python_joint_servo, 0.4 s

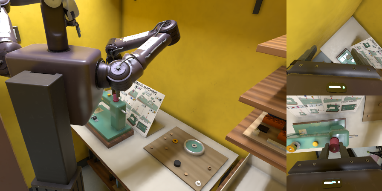R joints 127 39 -119 133 -68 18 -139, 351 -140 289, 0 -1 -100, -65 -76 1, 30. L joints 147 27 -129 79 -74 34 137, 602 214 553, 39 -1 -92, -1 -100 1, 110. Torso joints 807. Base. Camera -601 -372 822, 87 7 -48, 11 -99 6
right.servo_j([2.222, 0.680, -2.084, 2.318, -1.190, 0.308, -2.432])
right.gripper.move(0.030)
left.servo_j([2.568, 0.472, -2.245, 1.387, -1.296, 0.586, 2.385])
left.gripper.move(0.110)
torso.move(0.807)
base.move(0.000, 0.000, 0.000)

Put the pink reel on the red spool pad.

right.servo_j([2.216, 0.686, -2.088, 2.324, -1.183, 0.293, -2.431])
right.gripper.move(0.045)
